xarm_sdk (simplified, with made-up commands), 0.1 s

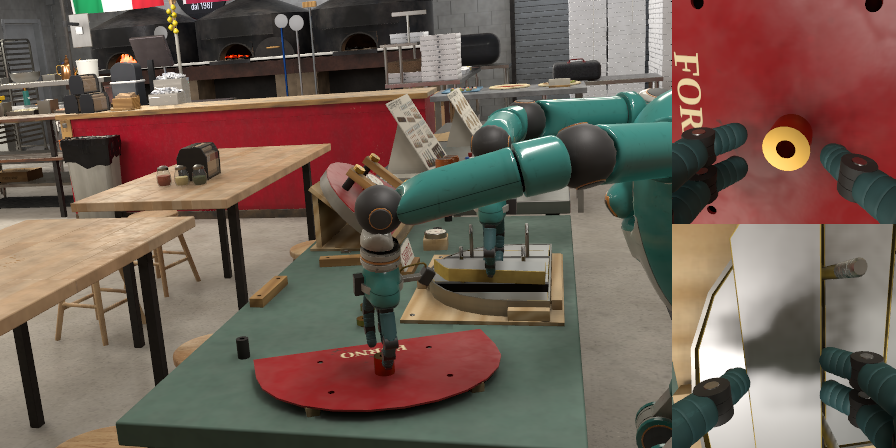R 409 192 83, 4 -12 -99, 0 -99 12, 42, tips 0 -29 145, 12 29 147, -12 29 146. L 547 555 51, 8 -18 -98, -41 89 -19, 45, tips 0 32 146, 12 -31 147, -12 -30 146. Base. Camera 267 1682 522, 28 -93 -22, -96 -27 -8
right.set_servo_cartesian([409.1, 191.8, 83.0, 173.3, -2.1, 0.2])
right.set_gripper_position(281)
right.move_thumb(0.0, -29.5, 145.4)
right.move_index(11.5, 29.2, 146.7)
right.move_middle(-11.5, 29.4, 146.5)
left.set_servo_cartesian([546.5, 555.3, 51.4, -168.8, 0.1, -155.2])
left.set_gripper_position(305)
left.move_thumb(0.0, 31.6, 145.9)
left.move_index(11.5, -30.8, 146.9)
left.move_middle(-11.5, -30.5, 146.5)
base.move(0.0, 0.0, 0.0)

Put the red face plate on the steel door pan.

right.set_servo_cartesian([409.2, 191.8, 72.6, 170.9, -2.5, 0.2])
right.set_gripper_position(183)
right.move_thumb(0.0, -18.2, 142.8)
right.move_index(11.5, 19.1, 144.6)
right.move_middle(-11.5, 20.3, 144.5)
left.set_servo_cartesian([546.5, 555.2, 36.1, -168.8, 0.2, -155.2])
left.move_thumb(0.0, 32.1, 146.0)
left.move_index(11.5, -30.8, 147.0)
left.move_middle(-11.5, -30.8, 146.7)
